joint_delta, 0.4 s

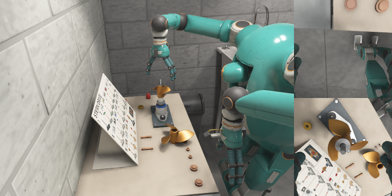R joints 95 61 -63 107 99 -97 -77, 441 -157 1037, 1 1 -100, -82 57 0, 119, tips 0 -69 147, 12 67 148, -12 67 147. L joints 54 97 -52 143 -94 75 -27, 276 307 907, 0 0 -100, 0 -100 0, 126, tips 0 75 145, 12 -74 147, -12 -74 147. Torso joints 472. Base. Camera 535 842 1453, -2 -88 -47, -100 5 -5

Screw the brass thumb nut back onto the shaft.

R498501500492498499485499t500505499i500497499m500496499 L500499500500500500500500 B500500500
